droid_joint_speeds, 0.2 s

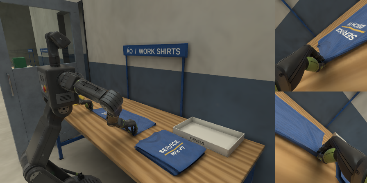R joints 56 76 -114 121 -33 -50 117, 386 -316 26, 35 0 -94, 94 3 35, 0, tips 15 37 125, 22 51 126, 3 50 126, -13 47 122, -28 49 110. L joints 30 78 -89 125 -33 -53 113, 363 314 25, 35 0 -94, -94 -4 -35, 0, tips 15 -35 125, 22 -51 126, 3 -51 125, -13 -48 122, -27 -49 109. Torso joints 472. Base. Camera -262 -1179 619, 61 75 -26, 77 -64 -3

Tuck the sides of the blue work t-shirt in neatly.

[-0.05, 0.02, -0.01, 0.04, -0.07, -0.04, 0.03, 1.00, 0.000, 0.000, 0.000, 0.000, 0.000, 0.000, 0.000, 0.000, 0.000, 0.000, 0.000, 0.000, 0.000, 0.000, 0.000, -0.04, 0.02, -0.01, 0.03, -0.05, -0.03, 0.03, 1.00, 0.000, 0.000, 0.000, 0.000, 0.000, 0.000, 0.000, 0.000, 0.000, 0.000, 0.000, 0.000, 0.000, 0.000, 0.000, 0.000, 0.000, 0.000, 0.00]
